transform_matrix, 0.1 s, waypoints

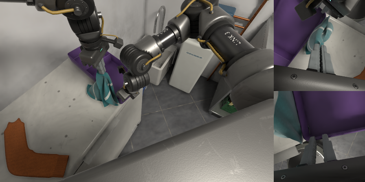R 457 -85 926, 34 17 -93, 46 -89 1, 14. L 498 -15 1091, -1 -1 -100, -79 61 0, 2. Base. Camera 116 -25 1492, 51 -18 -84, -34 -94 0
right matrix: 0.821 0.462 0.335 0.457 0.430 -0.887 0.169 -0.085 0.375 0.005 -0.927 0.926; gripper: 0.014
left matrix: -0.612 -0.791 -0.006 0.498 -0.791 0.612 -0.011 -0.015 0.013 -0.002 -1.000 1.091; gripper: 0.002
base: 0.000 0.000 0.000

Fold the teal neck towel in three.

right matrix: 0.825 0.463 0.325 0.457 0.434 -0.886 0.162 -0.086 0.363 0.008 -0.932 0.923
left matrix: -0.623 -0.782 -0.002 0.495 -0.782 0.623 -0.004 -0.020 0.004 -0.001 -1.000 1.093; gripper: 0.000
